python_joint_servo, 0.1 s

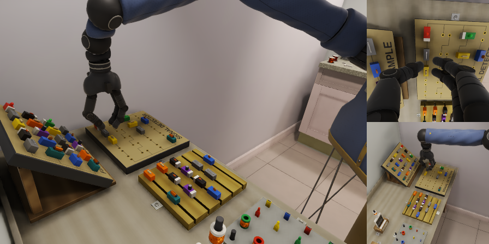R joints 112 6 -127 65 -70 34 -77, 948 -25 863, -2 -3 -100, -71 -70 3, 19, tips 0 -21 176, 15 20 178, -15 20 178. Torso joints 524. Base. Camera 667 664 1261, 4 -88 -47, -99 -8 7
arm.servo_j([1.962, 0.100, -2.210, 1.139, -1.219, 0.597, -1.342])
arm.gripper.move(0.019)
arm.move_thumb(0.000, -0.021, 0.176)
arm.move_index(0.015, 0.020, 0.178)
arm.move_middle(-0.015, 0.020, 0.178)
torso.move(0.524)
base.move(0.000, 0.000, 0.000)

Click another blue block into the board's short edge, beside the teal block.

arm.servo_j([1.979, 0.128, -2.149, 1.274, -1.222, 0.541, -1.242])
arm.gripper.move(0.020)
arm.move_thumb(0.000, -0.022, 0.177)
arm.move_index(0.015, 0.021, 0.178)
arm.move_middle(-0.015, 0.021, 0.178)
